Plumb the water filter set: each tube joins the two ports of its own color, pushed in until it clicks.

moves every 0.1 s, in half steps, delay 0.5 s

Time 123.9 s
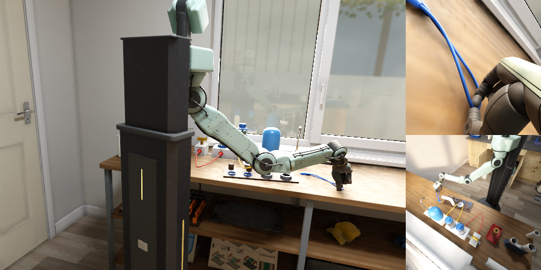C514 R676639556518598488559499581000t522546629i525563631m508555575r486552566e568594523

hold
hold
hold
hold
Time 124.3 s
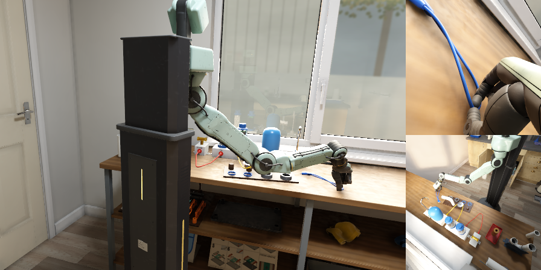C514 R676639556518598488559499581000t522546629i525563631m508554575r486552567e568594523

hold
hold
hold
R503502501490502491500
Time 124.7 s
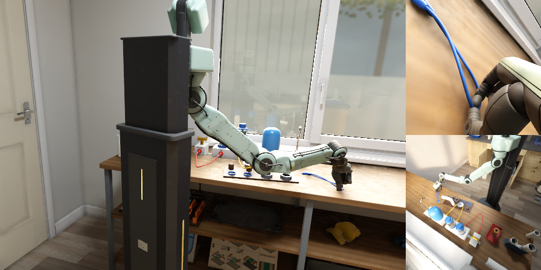C514 R676639556518598488559499581000t522546629i525563631m508554575r486551567e568594523

R505502502482504481500
R505502502480506476500
R505502502479506474500
R505502502477506474500
R505502502477506474500
R505500502477506474500
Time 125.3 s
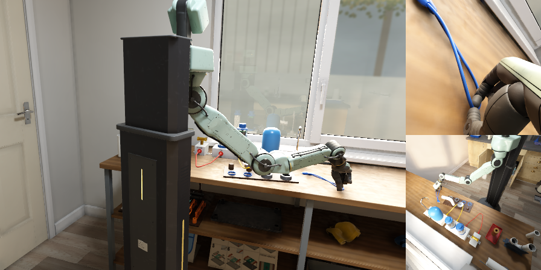C514 R677639556522596483560500580000t522546629i525563631m508554575r486551567e567595524

R506500504480504476500
R505500502487502484500
hold
Rt505526482i506476482
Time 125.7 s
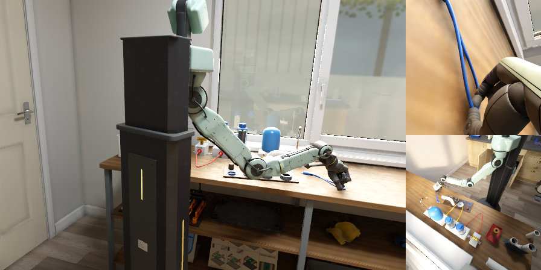C514 R678638555537588469563501578000t522546629i525563631m508554575r486551567e559602528

R500500500t504523486i505480486m500501499r500501499
Rt503519489i504483489m500501498r500501498
Rt502515492i503487492
Rt502514492m499500500r501500500
